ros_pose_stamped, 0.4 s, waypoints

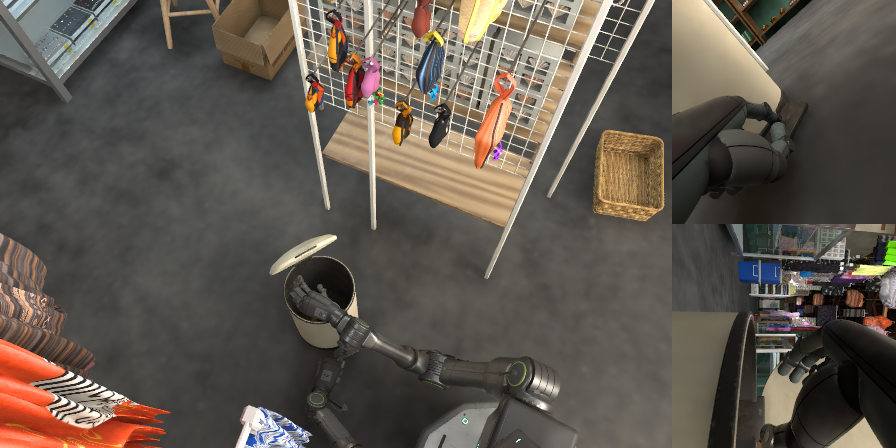R 811 -297 380, 60 -67 -43, 80 48 37, 62, tips 17 16 148, 25 96 149, 5 96 149, -15 96 145, -33 98 130. L 664 -159 4, 10 -27 -96, -18 94 -29, 0, tips 39 -93 113, 34 -131 144, 6 -48 76, -11 -45 70, -26 -45 65. Camera 299 206 2194, 27 -37 -89, -88 -47 -7
right_pose: {position: {x: 0.8112, y: -0.2971, z: 0.3799}, orientation: {x: 0.500, y: 0.683, z: -0.108, w: 0.521}}
right_gripper: {position: 0.0617}
right_thumb: {thumb_x: 0.0174, thumb_y: 0.0162, thumb_z: 0.1480}
right_index: {index_x: 0.0253, index_y: 0.0956, index_z: 0.1491}
right_middle: {middle_x: 0.0052, middle_y: 0.0958, middle_z: 0.1491}
right_ring: {ring_x: -0.0145, ring_y: 0.0964, ring_z: 0.1450}
right_little: {little_x: -0.0330, little_y: 0.0985, little_z: 0.1302}
left_pose: {position: {x: 0.6639, y: -0.1590, z: 0.0035}, orientation: {x: -0.098, y: 0.984, z: -0.142, w: 0.038}}
left_gripper: {position: 0.0000}
left_thumb: {thumb_x: 0.0387, thumb_y: -0.0927, thumb_z: 0.1126}
left_index: {index_x: 0.0342, index_y: -0.1307, index_z: 0.1443}
left_middle: {middle_x: 0.0064, middle_y: -0.0480, middle_z: 0.0762}
left_ring: {ring_x: -0.0114, ring_y: -0.0449, ring_z: 0.0702}
left_little: {little_x: -0.0262, little_y: -0.0449, little_z: 0.0647}

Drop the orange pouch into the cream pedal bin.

right_pose: {position: {x: 0.7925, y: -0.2617, z: 0.4799}, orientation: {x: 0.499, y: 0.654, z: -0.134, w: 0.552}}
right_gripper: {position: 0.0654}
right_thumb: {thumb_x: 0.0175, thumb_y: 0.0137, thumb_z: 0.1480}
right_index: {index_x: 0.0253, index_y: 0.0974, index_z: 0.1490}
right_middle: {middle_x: 0.0052, middle_y: 0.0975, middle_z: 0.1491}
right_ring: {ring_x: -0.0145, ring_y: 0.0986, ring_z: 0.1449}
right_little: {little_x: -0.0330, little_y: 0.1002, little_z: 0.1301}
left_pose: {position: {x: 0.6626, y: -0.1537, z: -0.0055}, orientation: {x: -0.096, y: 0.987, z: -0.122, w: 0.038}}
left_thumb: {thumb_x: 0.0387, thumb_y: -0.0926, thumb_z: 0.1126}
left_index: {index_x: 0.0331, index_y: -0.1109, index_z: 0.1492}
left_middle: {middle_x: 0.0063, middle_y: -0.0476, middle_z: 0.0767}
left_ring: {ring_x: -0.0114, ring_y: -0.0445, ring_z: 0.0704}
left_little: {little_x: -0.0259, little_y: -0.0450, little_z: 0.0654}
